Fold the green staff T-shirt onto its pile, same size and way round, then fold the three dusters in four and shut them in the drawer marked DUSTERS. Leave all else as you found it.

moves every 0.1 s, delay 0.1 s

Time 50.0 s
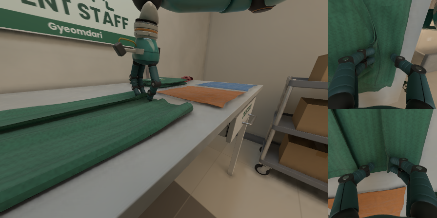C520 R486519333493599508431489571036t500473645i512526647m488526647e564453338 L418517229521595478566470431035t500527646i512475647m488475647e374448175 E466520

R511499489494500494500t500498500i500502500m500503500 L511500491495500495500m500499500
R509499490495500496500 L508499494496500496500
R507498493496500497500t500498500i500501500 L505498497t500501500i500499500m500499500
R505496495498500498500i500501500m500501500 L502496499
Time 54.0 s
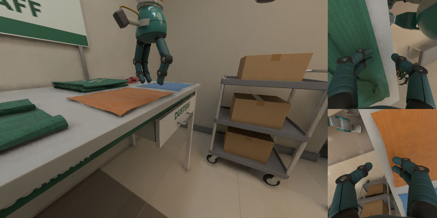C520 R491506326500600500429500570045t500468645i512530647m488530647e565448337 L419504229524594476566466434040t500529646i512472647m488472647e373445176 E466520

R498499498500494500500 L497499511501494502500
R497499497500492500500 L497498514501493502500
R496498496500492500500 L496498516501492503500
R495498496500491500500 L495498518501490503500
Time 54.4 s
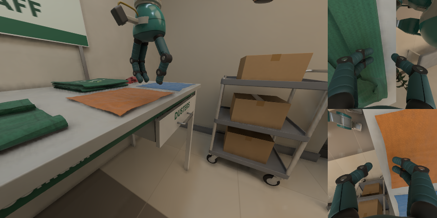C520 R490505325500600500422500563045t500468645i512530647m488530647e564448337 L418504235523595479574469440040t500529646i512472647m488472647e372445180 E466520

R494498495500489500500 L494498520501489503500t500501500i500499500m500499500
R493498494500487500500 L494498523501488504500
R492498494500486500500 L494498525501487504500
R491499493500486500500 L494498527501486504500
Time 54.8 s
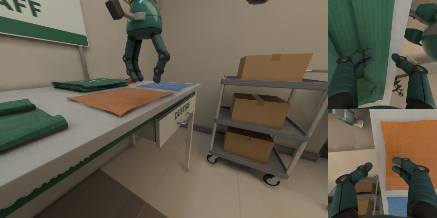C520 R487504322500600500412500547045t500468645i512530647m488530647e560448338 L415503245521597484585474455042t500530646i512471647m488471647e371446187 E466520

R491499492500486500500 L494498527501485505500i500499500
R490499492500485500500 L494499527502485505500e500498519
R490498492500484500500 L494499528502485505500
R490498492500484500500 L494499528502484505500
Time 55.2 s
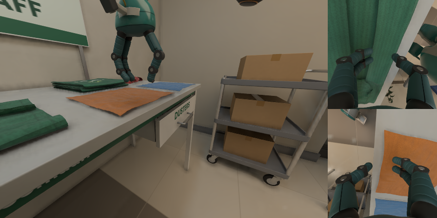C520 R483504319500600500403500526045t500468645i512530647m488530647e555449339 L412502257517598490595481474042t500530646i512471647m488471647e371446195 E466520

R489499491500485500500 L495499527501484505500t500501500m500499500
R489500491500485500500e487499501 L496499526501485505500
R489500491500485500500e486497500 L496499527502485505500
R488500491500485500500 L496499527502485505500
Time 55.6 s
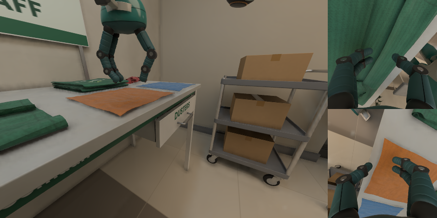C520 R479503315500600500400500503045t500468645i512530647m488530647e549449339 L410502269511599495599489497043t500531646i512471647m488471647e372446205 E466520

R488500490500485500500 L496500526502485505500i500499500m500499500
R488499490500485500500 L497500526501485505500
R488500490500484500500 L497500526501485505500
R488500490500484500500 L498500526502485505500
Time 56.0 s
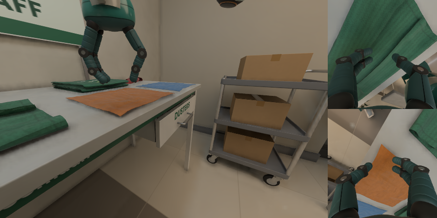C520 R473503311500600500402500480045t500468645i512530647m488530647e542450339 L409502280504600498598496520044t500531646i512470647m488470647e374446215 E466520

R488500490499485501500 L498500526502485504500
R487501490499485501500 L498501526501484503500e509497524
R487502490499485501500 L498502525499484503500
R486503489499484502500 L498503525499484502500
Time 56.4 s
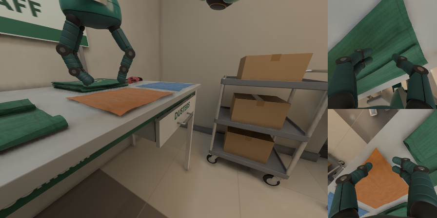C520 R468504307499600499409499458045t500468645i512530647m488530647e535451339 L408503291499600499591501542044t500531646i512470647m488470647e377445225 E466520

R485504488499484502500 L499505525499485502500
R485506488498484502500 L499507525499485502500
R485508489498484502500 L499508525499484502500
R485509489499485502500e485504497 L499509524499485501500
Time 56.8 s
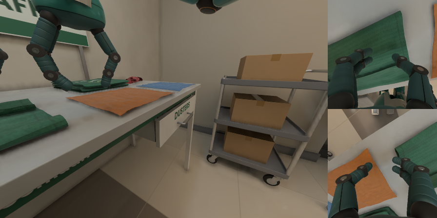C520 R461506302497600496422495438045t500468645i512530647m488530647e529454338 L407505302497600496578505562044t500531646i512470647m488470647e382447235 E466520

R485508488499486502500 L500509523499486501500
R486507489499487502500 L500509520499487502500
R487508490499488501500 L500509518500488502500
R488507492499490501500 L501508516500489501500
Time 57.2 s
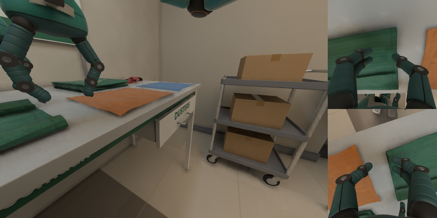C520 R455510297496600494436493423045t500468645i512530647m488530647e522456337 L407509311496600494564508576044t500531646i512470647m488470647e387449244 E466520

R490506492499491501500 L501507514500491501500
R492506493499492501500 L501506511499492501500
R493505494500493501500 L500505509499493501500
R494504496500495501500 L500504508500495501500
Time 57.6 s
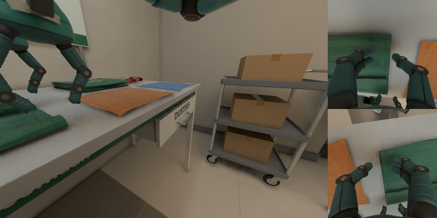C520 R451512294495600493446491416045t500468645i512530647m488530647e518459336 L407512316495600492554509584044t500531646i512470647m488470647e391451249 E466520

R495502497500496501500 L500503506500496500500
L500502503500498500500
L500501501
R500500500
